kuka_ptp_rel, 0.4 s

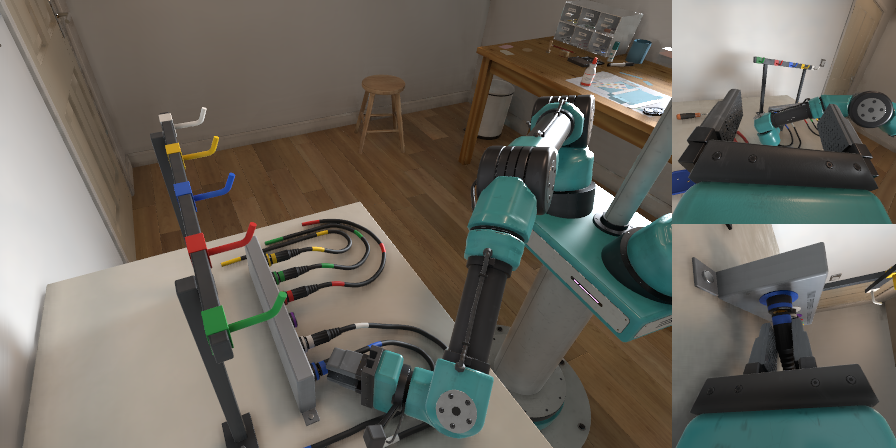R joints -37 87 49 73 -88 35, 744 152 56, 76 -65 -5, 1 -7 100, 21. L joints 56 3 135 96 93 24, 348 406 339, 85 -46 28, -47 -88 0, 94. Camera 864 480 665, -25 -72 -65, -94 33 1

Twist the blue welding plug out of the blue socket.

R: PTP_REL {A1 0.69, A2 1.23, A3 -3.60, A4 -0.47, A5 1.12, A6 -2.20}
R: GRIP(0.0)
L: PTP_REL {A1 -0.10, A2 0.09, A3 -0.08, A4 0.06, A5 -0.10, A6 0.01}
